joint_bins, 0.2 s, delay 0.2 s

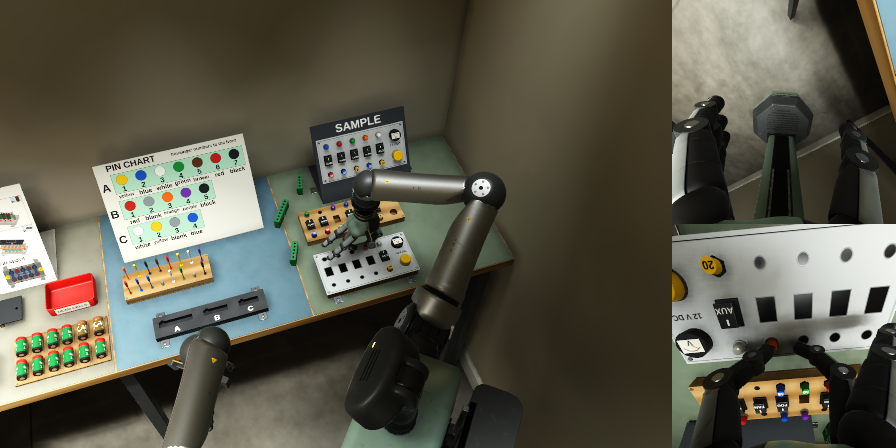R joints 21 122 -29 118 -69 24 69, 326 -542 908, 3 1 -100, 77 64 3, 22, tips 0 -21 144, 23 101 131, 0 19 147, -23 103 129. L joints 127 12 -112 101 -70 33 -92, 483 23 947, 0 0 -100, 0 -100 0, 126, tips 0 76 145, 23 -74 147, 0 -74 147, -23 -74 147. Torso joints 594. Base. Camera 4 425 2385, 23 -55 -80, -92 -38 0

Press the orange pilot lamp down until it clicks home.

108 125 138 100 126 133 110 40 128 128 128 128 128 128 128 128 128 128 128 128 128 128 128 129 128 128 128 255 128 128 128 128 128 128 128 128 128 128 128 128 128 128 128 128
